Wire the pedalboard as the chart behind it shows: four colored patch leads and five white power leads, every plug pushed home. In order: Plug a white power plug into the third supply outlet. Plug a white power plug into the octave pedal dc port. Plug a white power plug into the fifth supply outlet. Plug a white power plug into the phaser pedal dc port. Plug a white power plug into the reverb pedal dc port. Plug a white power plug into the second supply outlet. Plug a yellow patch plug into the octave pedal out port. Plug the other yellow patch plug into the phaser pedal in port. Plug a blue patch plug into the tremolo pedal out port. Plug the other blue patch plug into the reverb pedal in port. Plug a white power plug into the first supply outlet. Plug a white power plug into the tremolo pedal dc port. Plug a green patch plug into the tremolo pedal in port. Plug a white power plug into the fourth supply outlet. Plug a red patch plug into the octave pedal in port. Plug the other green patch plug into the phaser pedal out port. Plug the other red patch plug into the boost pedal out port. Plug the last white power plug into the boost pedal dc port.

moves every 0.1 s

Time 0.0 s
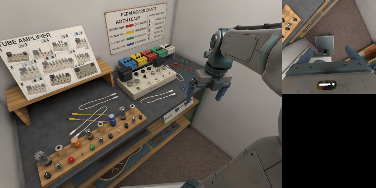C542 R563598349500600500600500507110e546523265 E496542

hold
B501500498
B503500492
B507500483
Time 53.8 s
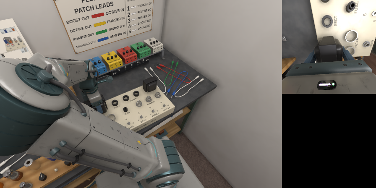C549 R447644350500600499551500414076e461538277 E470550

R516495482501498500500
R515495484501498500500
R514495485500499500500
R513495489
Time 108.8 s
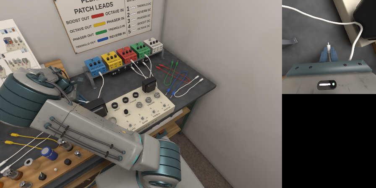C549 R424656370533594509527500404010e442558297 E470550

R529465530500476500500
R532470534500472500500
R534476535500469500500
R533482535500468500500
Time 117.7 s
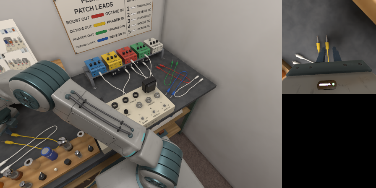C549 R345656326466594505513499599023e442562308 E470550

R493514495500499500500
R497509498
hold
hold
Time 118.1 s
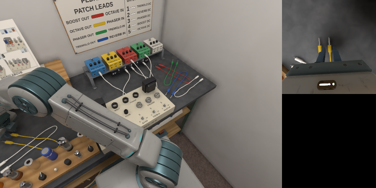C549 R343660324466594505512499599023e440565307 E470550

hold
hold
R501505501499501500500
R502510502499502500500
R501513502
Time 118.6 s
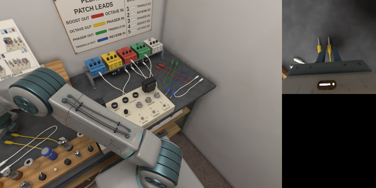C549 R343662325466594505513500599023e439566308 E470550

R500512500500501500500
R500510500
R500508500
hold
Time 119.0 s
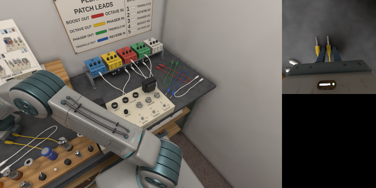C549 R343666325466594505514500599023e438568308 E470550

hold
R500503500500500500476
hold
hold
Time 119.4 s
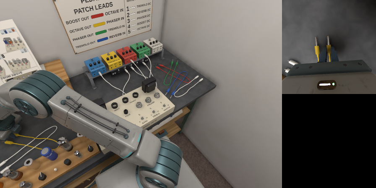C549 R343666325465594505515500599012e438568308 E470550

hold
hold
hold
hold
hold
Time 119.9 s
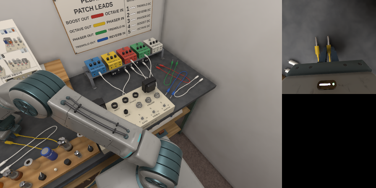C549 R343666325466594505515500599012e438568308 E470550

R504494502
R510486507
R521480516499502500500
R532482524499503499500
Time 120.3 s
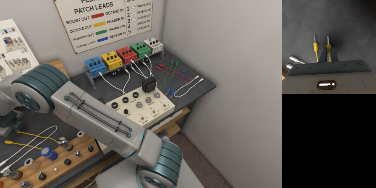C549 R348661329466594505516500599012e442562310 E470550

R541483530500504499500
R546484534500505500500
R548484536500507500500
R549486536500507499500
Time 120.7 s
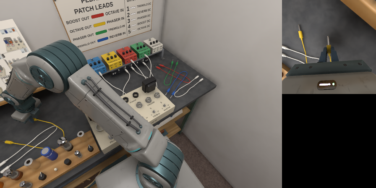C549 R367654343466594508523500597012e456550315 E470550

R549487536500508499500
R549487536500509499500
R549488537500509500500
R549489537500510500500
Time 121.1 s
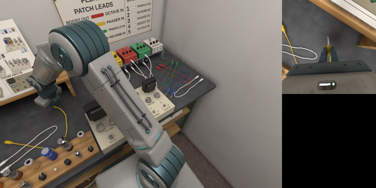C549 R389649359468594512535500594012e470541319 E470550

R549489537500510499500
R548489536500510499500
R549490537500511499500
R550491537500511499500
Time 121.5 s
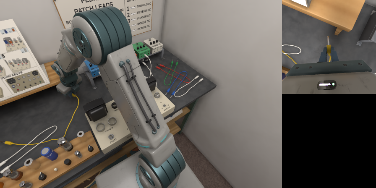C549 R410644374471594517550500587012e482536321 E470550

R549491537500511500500
R549492537500511500500
R550492538500510500500
R550493538500510500500
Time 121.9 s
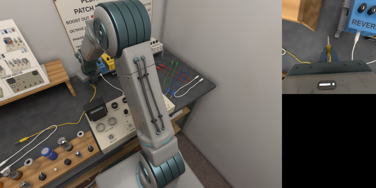C549 R432640391473594521563500578012e492534323 E470550

R549493537500510499500
R549494537500510499500
R549495538500509500500
R550496538500509500500
